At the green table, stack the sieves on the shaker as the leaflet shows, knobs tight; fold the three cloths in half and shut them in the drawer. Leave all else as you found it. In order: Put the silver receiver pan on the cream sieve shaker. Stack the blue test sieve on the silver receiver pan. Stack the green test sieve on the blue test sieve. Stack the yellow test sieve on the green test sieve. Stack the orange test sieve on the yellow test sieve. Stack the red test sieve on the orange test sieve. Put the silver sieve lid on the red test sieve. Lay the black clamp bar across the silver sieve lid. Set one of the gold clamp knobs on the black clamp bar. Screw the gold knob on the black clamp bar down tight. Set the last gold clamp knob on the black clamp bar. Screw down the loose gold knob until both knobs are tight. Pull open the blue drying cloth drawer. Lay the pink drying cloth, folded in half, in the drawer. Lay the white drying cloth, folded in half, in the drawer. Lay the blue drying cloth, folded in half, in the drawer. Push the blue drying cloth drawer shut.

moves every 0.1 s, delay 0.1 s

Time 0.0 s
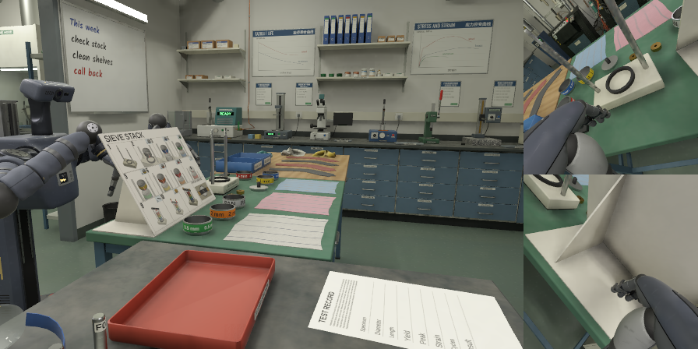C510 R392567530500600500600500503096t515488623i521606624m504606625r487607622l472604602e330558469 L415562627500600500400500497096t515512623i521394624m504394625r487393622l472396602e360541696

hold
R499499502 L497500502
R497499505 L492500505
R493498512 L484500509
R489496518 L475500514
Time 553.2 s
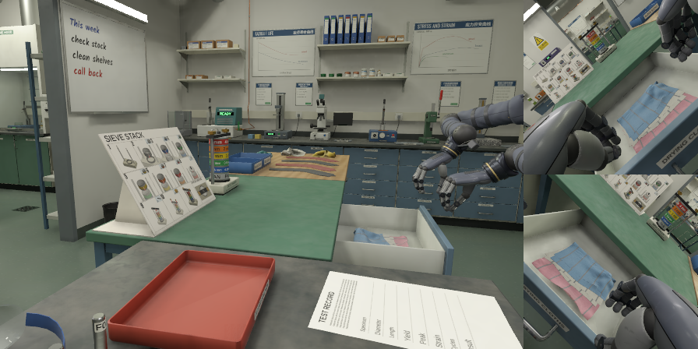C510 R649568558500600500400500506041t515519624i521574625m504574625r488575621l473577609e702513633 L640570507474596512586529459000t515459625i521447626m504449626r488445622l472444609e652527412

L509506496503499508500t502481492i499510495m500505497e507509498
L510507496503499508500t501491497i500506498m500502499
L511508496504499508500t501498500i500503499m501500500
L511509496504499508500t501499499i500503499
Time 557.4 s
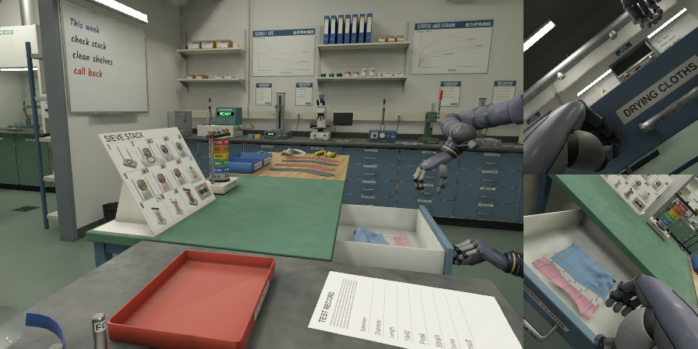C510 R649568558500600500400500506041t515519624i521574625m504574625r488575621l473577609e702513633 L643611504420553529549585482000t515458624i521448626m504450625r488449622l472447609e672558425

L489500503
L487500503
L483500504
L476501505i500499500
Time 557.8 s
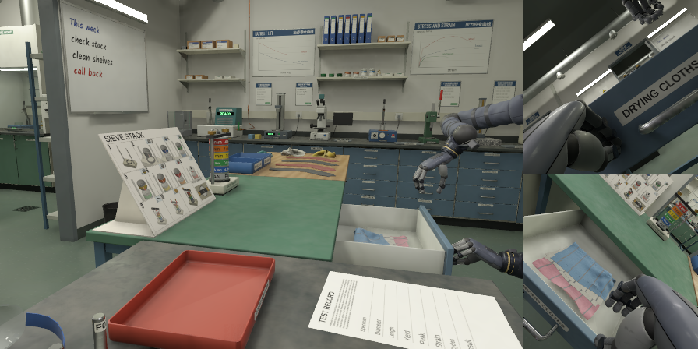C510 R649568558500600500400500506041t515519624i521574625m504574625r488575621l473577609e702513633 L640611505420553530549585482000t514460624i521451625m504453624r488449621l472447609e671558426

L473502506
L473502506t500495498e489495507
L474502506t500496498
L474501506i500498501
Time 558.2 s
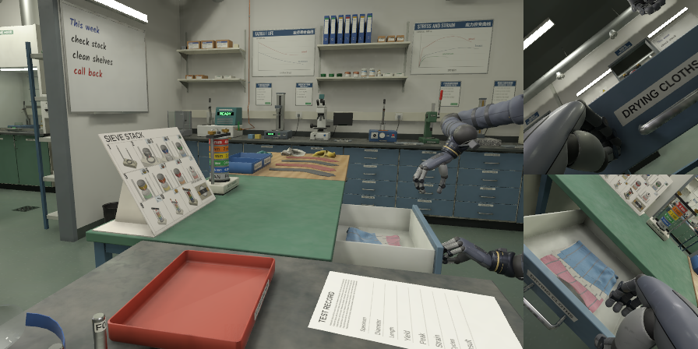C510 R649568558500600500400500506041t515519624i521574625m504574625r488575621l473577609e702513633 L633611507420552530549585482000t514460624i521451624m505453623r488450621l472447609e668557427

L474502506500500499500
L473502506
L473502506
L474502506
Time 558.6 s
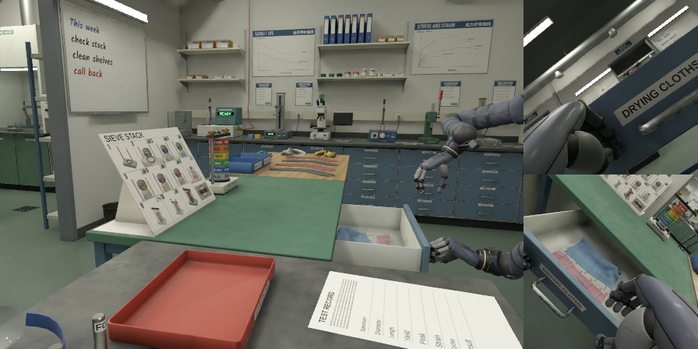C510 R649568558500600500400500506041t515519624i521574625m504574625r488575621l473577609e702513633 L625611509420553530549585482000t514460624i521451624m505453623r488450621l472447609e666556429

L474502506t500496499
L474502506i501497501
L474502506e490496510
L474502507
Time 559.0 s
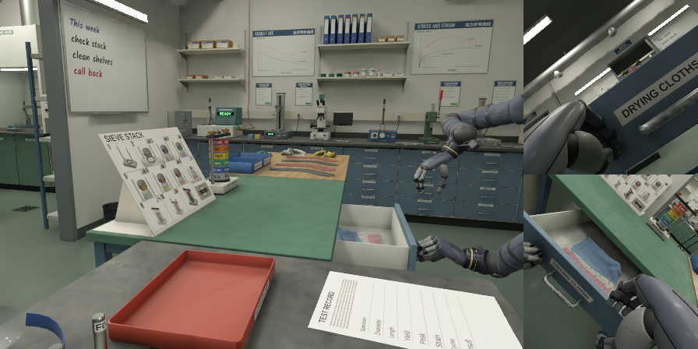C510 R649568558500600500400500506041t515519624i521574625m504574625r488575621l473577609e702513633 L617611511420553530549585482000t514461624i521451624m505453623r488450621l472447609e663555432

L473502507m499497502
L474502507
L474501506
L474501506m500497501
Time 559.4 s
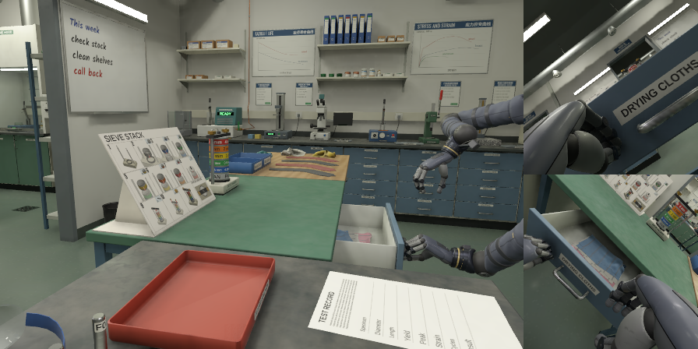C510 R649568558500600500400500506041t515519624i521574625m504574625r488575621l473577609e702513633 L609611514420553530549585482000t514460624i521451624m504454623r488450621l472447609e661554435

L474501506t500497498
L474501506
L474501506
L474502506
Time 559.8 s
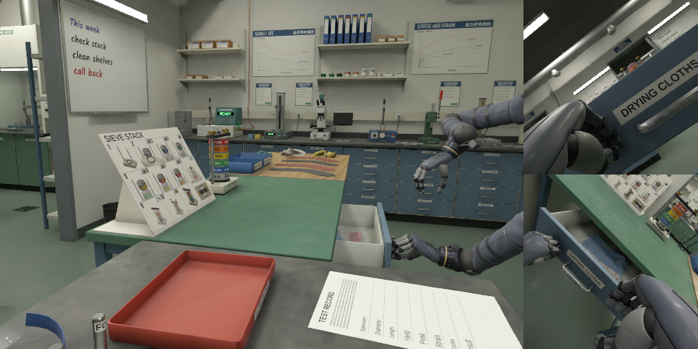C510 R649568558500600500400500506041t515519624i521574625m504574625r488575621l473577609e702513633 L601611516420553530550585482000t514461623i521451624m504454623r488450621l472447609e659553439

L474502506e492496514
L475502506
L475502506
L475502506
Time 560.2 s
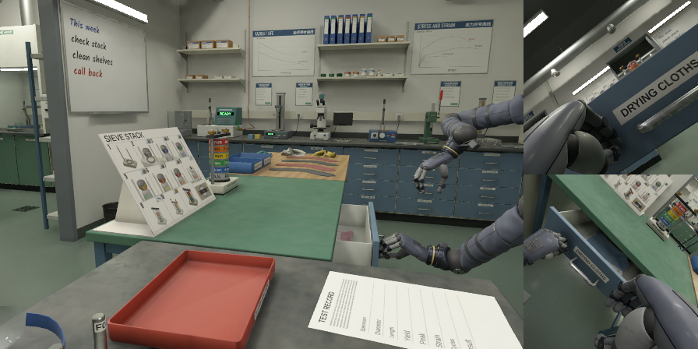C510 R649568558500600500400500506041t515519624i521574625m504574625r488575621l473577609e702513633 L593611518420553530549585482000t514461623i521451624m504454623r488450621l472447609e657553443

L474502506
L474502506i501496501
L474502506
L475502506
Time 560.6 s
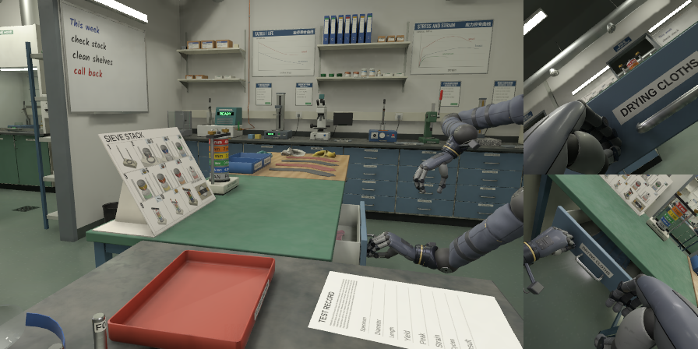C510 R649568558500600500400500506041t515519624i521574625m504574625r488575621l473577609e702513633 L585612520420553530549585482000t514461623i521451624m504454623r488450621l472447609e656552448

L476501506
L477501506
L478502506
L480502505
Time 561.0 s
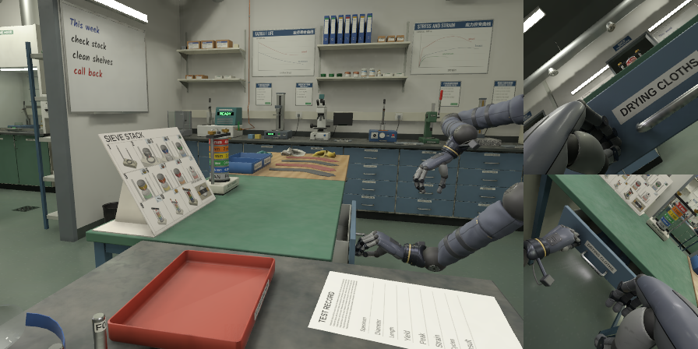C510 R649568558500600500400500506041t515519624i521574625m504574625r488575621l473577609e702513633 L577612522420553530549585482000t514461623i522451624m504454623r488450621l472447609e655552455

L482501505
L484501504
L486501504
L488501503
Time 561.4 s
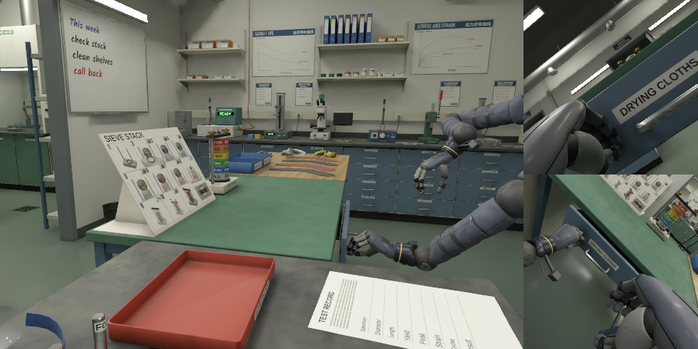C510 R649568558500600500400500506041t515519624i521574625m504574625r488575621l473577609e702513633 L571612524420553530549585482000t514461623i522451624m504454623r488450621l472447609e655552460

L490501503
L492501502
hold
hold
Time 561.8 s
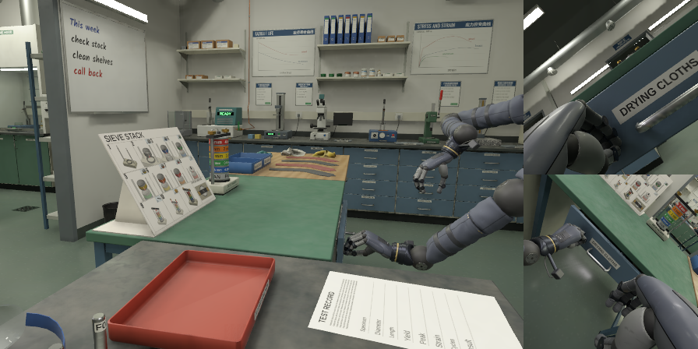C510 R649568558500600500400500506041t515519624i521574625m504574625r488575621l473577609e702513633 L569612525420553530549585482000t514461623i522451624m504454623r488450621l472447609e655552463

hold
R498502500
R498505500e500504500 Le495499499
R499508501e500507500 Li500497501e493501494
R499510501e500510500 Le493504491
R498512500e500512500 Le492505489
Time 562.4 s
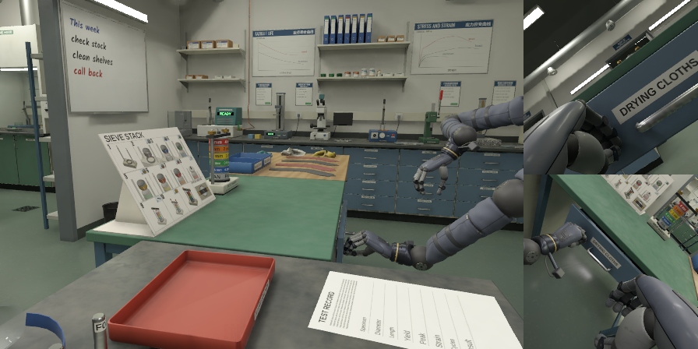C510 R649570558500600500400500506041t515519624i521574625m504574625r488575621l473577609e702515633 L569612525420553529549585482000t514461623i522451624m504454623r488450621l472447609e654552461

R498515500e500514500 L494500501e492506488
R499517501e500516500 Le492507487
R499518501e500518500 Le491508487
R499519500e500519500 Le491508487
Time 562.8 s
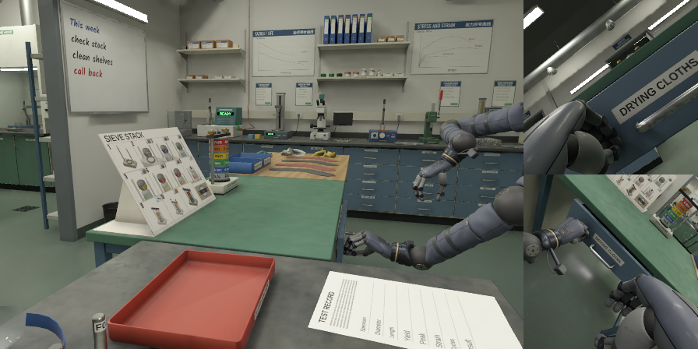C510 R649576558500600500400500506041t515519624i521574625m504574625r488575621l473577609e702521633 L569612525420553530550585482000t514461623i521450624m504454623r488450621l472447609e651556455

R498520500e500520500 Le492509487
R498522500e500521500 Li500498501e493510488
R499522500e500521500 Le493510489
R499521501e500520500 Le493510490
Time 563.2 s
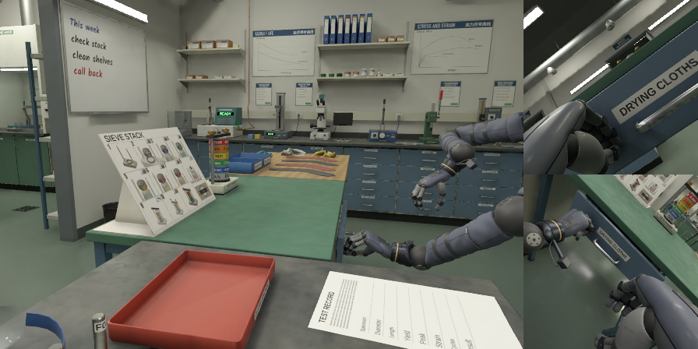C510 R649585558500600500400500506041t515519624i521574625m504574625r488575621l473577609e702530632 L569612525420553530550585482000t514461623i521450624m504454623r488450621l472447609e648560448

R499521501e500520500 Le494510490
R499520500e500520500 Le495510491
R499519500e500519500 Le495509493
R499517500e500516500 Le495508494
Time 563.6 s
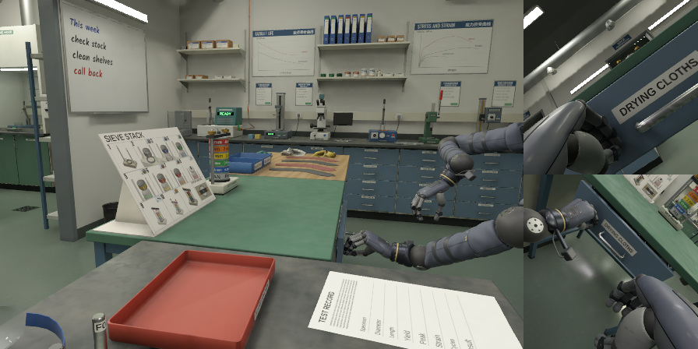C510 R649594558500600500400500506041t515519624i521574625m504574625r488575621l473577609e702539633 L569612525420553530550585482000t514461623i521451624m504454623r488450621l472447609e645565443

R499515501e500514500 L494501501e496507495
R499513501e500512500 Le497506497
R499511500e500510500 Le497504498
R499508500e500508500
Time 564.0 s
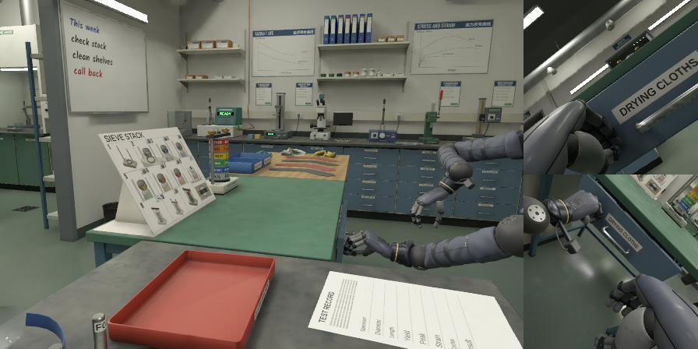C510 R649601558500600500400500506041t515519624i521574625m504574625r488575621l473577609e702546633 L569612525420553530550585482000t514461623i521451624m504454623r488450621l472447609e644569440

R499506500
hold
hold
hold
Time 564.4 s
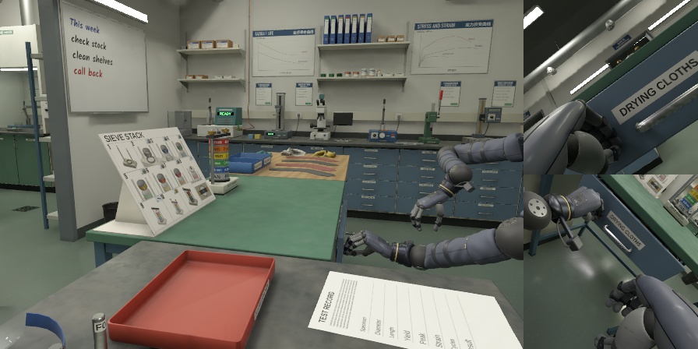C510 R649603558500600500400500506041t515519624i521574625m504574625r488575621l473577609e702548633 L569612525420553530550585482000t514461623i521451624m504454623r488451621l472447609e644570439

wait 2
L493501501
L492501502
L490501502
L489501502
L488501502
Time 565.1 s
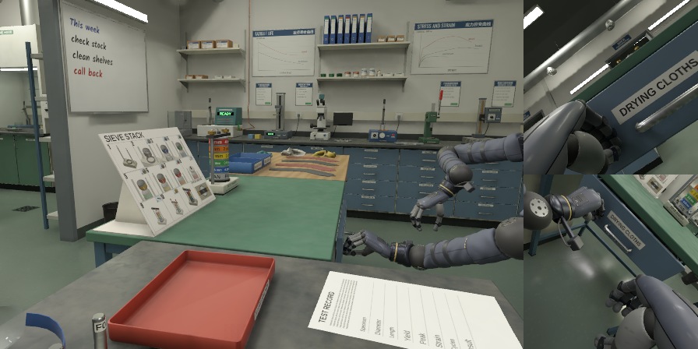C510 R649603558500600500400500506041t515519624i521574625m504574625r488575621l473577609e702548632 L568612525420553530550585482000t514461623i521451624m504454623r488451621l472447609e643570440

L488502502
L488502502
L488502502
L488502502
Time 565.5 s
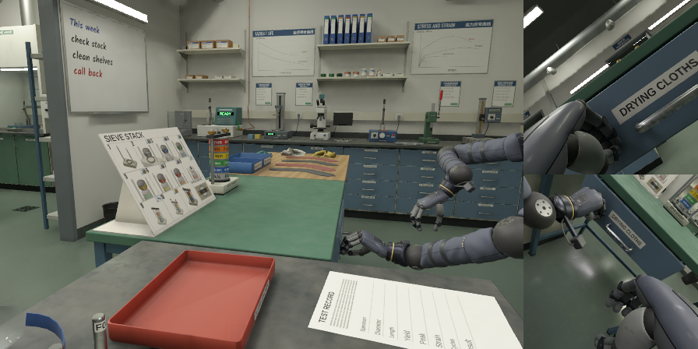C510 R649603558500600500400500506041t515519624i521574625m504574625r488575621l473577609e702548632 L566612526420553530550585482000t514461623i521451624m504454623r488451621l472447609e643570441

L488502502
L488502502
L489502502t500497499
L489502502
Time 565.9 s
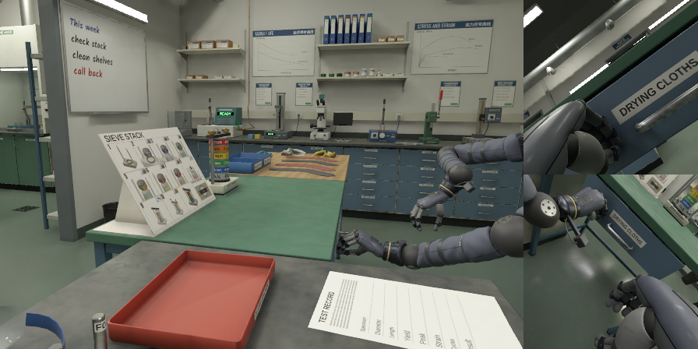C510 R649603558500600500400500506041t515519624i521574625m504574625r488575621l473577609e702548632 L564612526420553530550585482000t514461623i521451624m504454623r488451621l472447609e643570443

L488502502
L488502502
L488502502
L489502502
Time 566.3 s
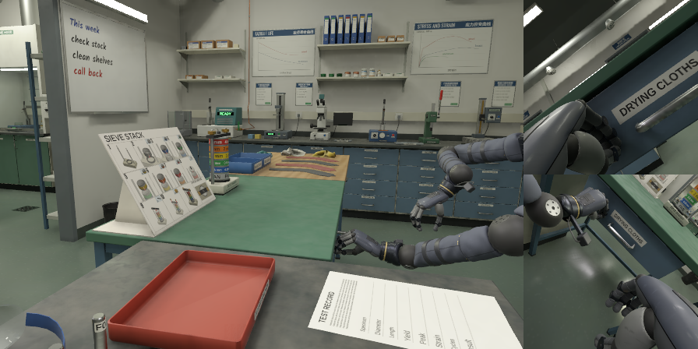C510 R649603558500600500400500506041t515519624i521574625m504574625r488575621l473577609e702548632 L561612527420553530549585482000t514461623i521451624m504454623r488451621l472447609e643570445

L489502502
L488502502
L488502502
L488502502
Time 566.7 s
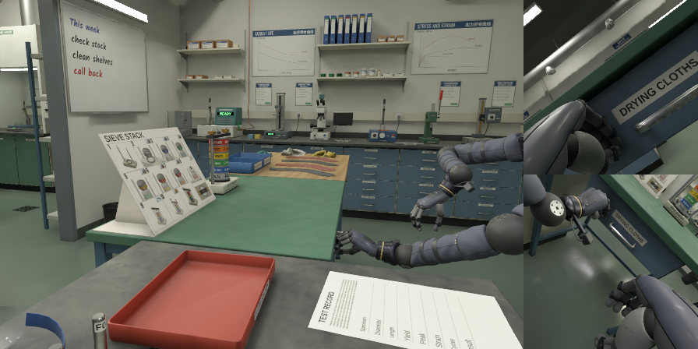C510 R649603558500600500400500506041t515519624i521574625m504574625r488575621l473577609e702548632 L559612528420553530549585482000t514461623i521451624m504454623r488451621l472447609e642570447

L489502502
L489502501
L488502502
L488502502499500499500
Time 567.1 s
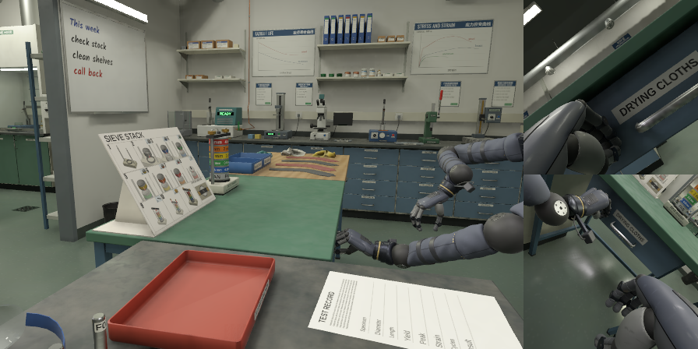C510 R649603558500600500400500506041t515519624i521574625m504574625r488575621l473577609e702548632 L556612528420553530549585482000t514461623i521451624m504454623r488451621l472447609e642570449

L488502502
L489502501
L489502501
L489502501
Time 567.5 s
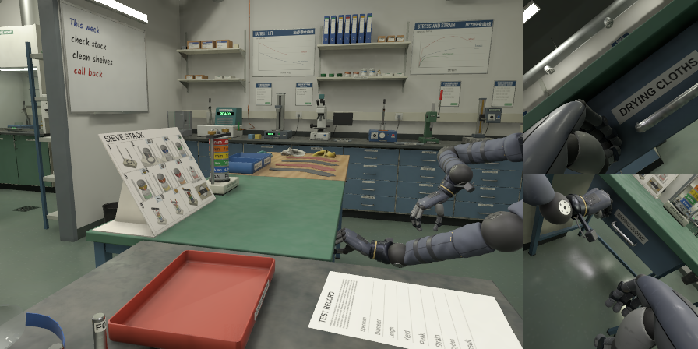C510 R649603558500600500400500506041t515519624i521574625m504574625r488575621l473577609e702548632 L554612529421553529550585482000t514461623i521451624m504454623r488451621l472447609e642569451

L489503501
L489503501
Lm499494503
hold
Lt500496499
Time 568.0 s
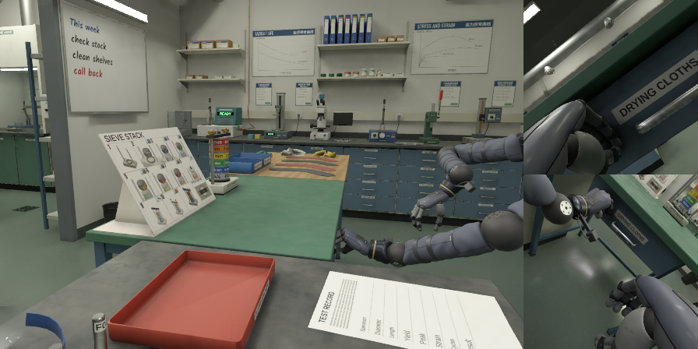C510 R650603558500600500400500506041t515519624i521574625m504574625r488575621l473577609e702548632 L554612529420553529550585482000t514462623i521453623m504456622r488452620l472447609e642570451

Li501496502
Rt500499500i500502500m500502500r500502500l500502500
Rt500491500i500510500m500510500r500510500l500510500 L490504500t500502500i501490504m499488505r499493503l499495502
Rt500482500i500518500m500518500r500516501l500515499 L492504500t499522503i503471507m497468508r497473505l497478503
Rt500478500i500522500m500521500r500517500l500517496 L497504498t500541501i502452504m497451505r497456503l498465500
Ri500515500m500515500r500515500 L501501497t500542499i501453503m498449503r497454502l500466496e498497494
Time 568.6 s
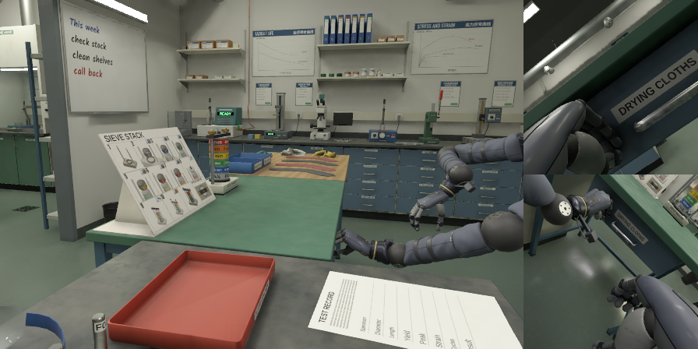C510 R650603558500600500400500506066t515507624i521588625m504588625r487587622l472590609e702548632 L555613529421554529550584481011t514474625i521447626m504448624r487444622l469434612e642570451

Rr500510499l500507497 L503495496t501527498i501457499m499456500r500460498l504472492e497495491
L507492495t500510498i500462495m501465498r501469497l502487495e499495488
L511495494i499468493m503472497r502475496l501493497
L516498493t500499500i498474490m503478496r502482495l500498499
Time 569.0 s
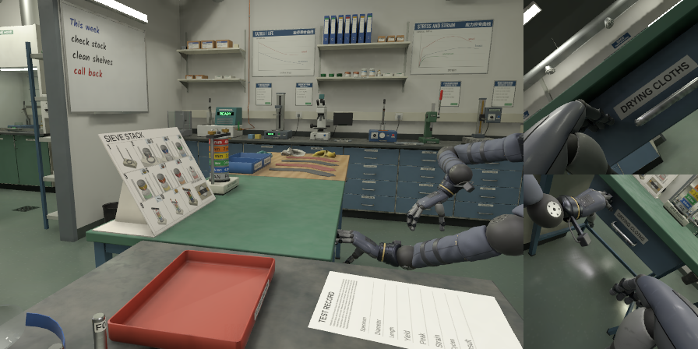C510 R649603558500600500400500506089t515495624i521599625m504599625r487600621l472599605e702548633 L561613527420553529550585482090t514508624i522402627m503402625r487400621l472402606e642570446

L523501493i500494497m502489497r501498500
L525499493i501504501m499507502r500507502
L523497492500501499500t501499500i501509502m499513503r499510503
L522497492m499512503e502496483
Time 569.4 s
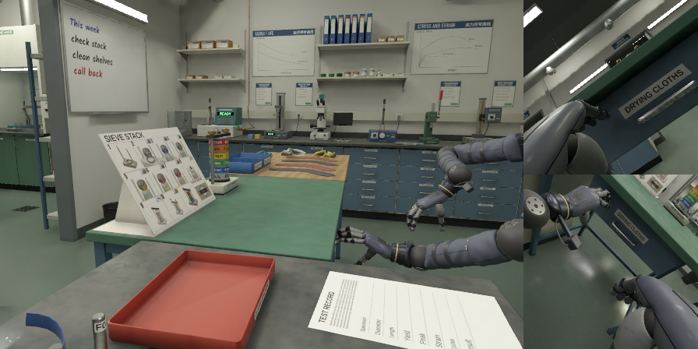C510 R649603558500600500400500506089t515495624i521599625m504599625r487600621l472600605e702548633 L570612523421554529550584481096t514507624i521399626m505392623r488396620l472400605e644570438

L523497492500500499500t501499500i500500499
L523497492499500499500
L523497492499500499500
L522496492500500499500i500496498
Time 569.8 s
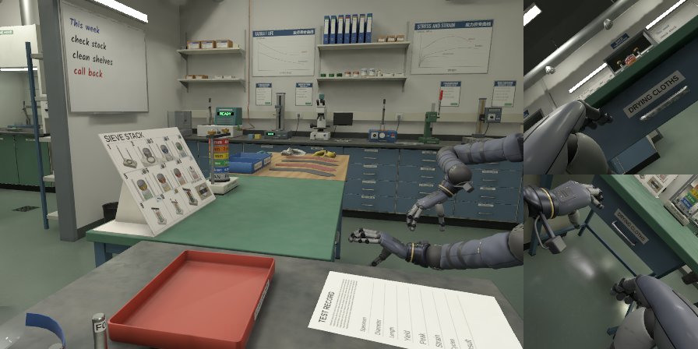C510 R649603558500600500400500506089t515495624i521599625m504599625r487600621l472600605e702548633 L581611519422555529552583480089t515506624i521405627m504400625r488400621l472400605e646569431

L522496492500500499500i500496498e504497487
L523496492i500496498e503497488
L523496492500500499500i500496498e505499488
L522497492i500496498e506499488
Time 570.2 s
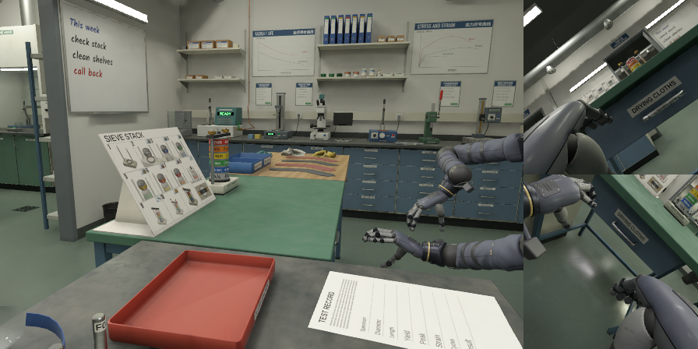C510 R649603558500600500400500506089t515495624i521599625m504599625r487600621l472600605e702548633 L591609516423556529553583480088t516506624i521405627m504400625r488400621l472400605e648569425

L519497493500500499500
R500500500 L516497495499500499500
L512498496
L508499497i501495498
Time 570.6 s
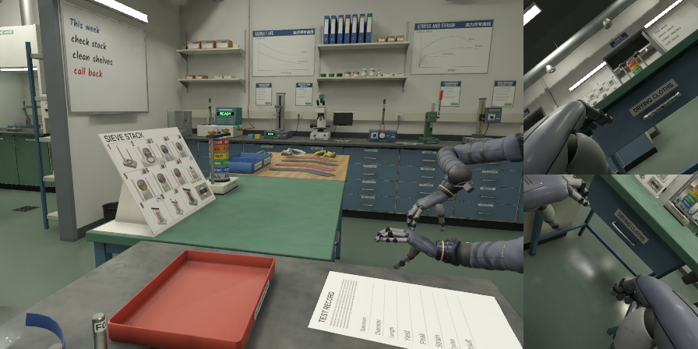C510 R649603558500600500400500506089t515495624i521599625m504599625r487600621l472600605e702548633 L599608513423558528554582480088t516506624i520405627m504400625r488400621l472400605e650568420

L504500499
hold
Li500496498
Li500496498
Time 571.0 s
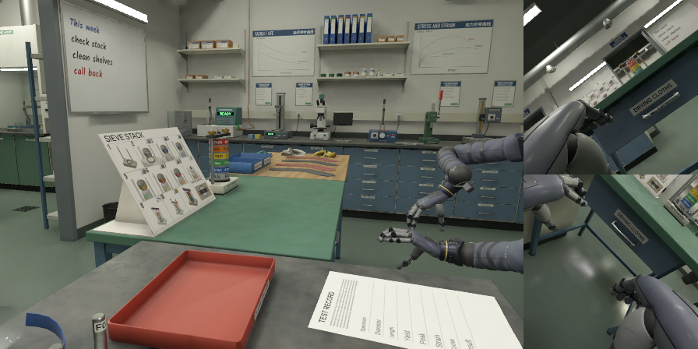C510 R649603558500600500400500506089t515495624i521599625m504599625r487600621l472600605e702548633 L600608512423558528554582480089t516506624i521405627m504400625r488400621l472400605e651569419

Li500496498
Li500496498
Li500496498
Li500496498
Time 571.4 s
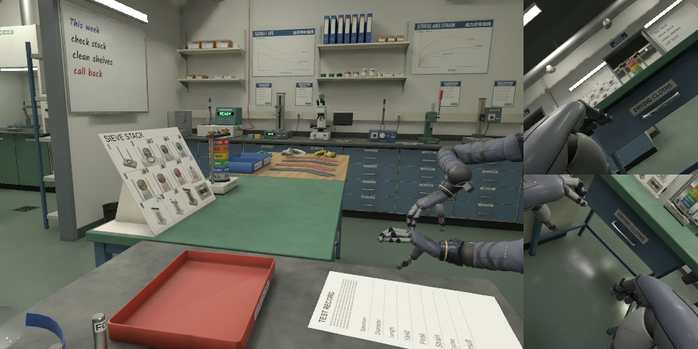C510 R649603558500600500400500506089t515495624i521599625m504599625r487600621l472600605e702548632 L600608512423558528554582480088t516506624i521405627m504400625r488400621l472400605e651569419

Li500496498
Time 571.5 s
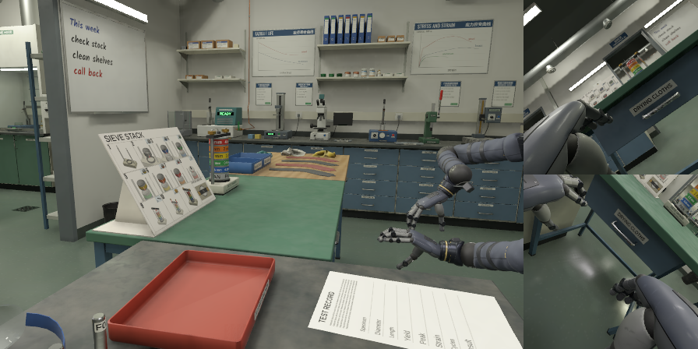C510 R649603558500600500400500506089t515495624i521599625m504599625r487600621l472600605e702548632 L600608512423558528554582480088t516506624i521405627m504400625r488400621l472400605e651569419

done
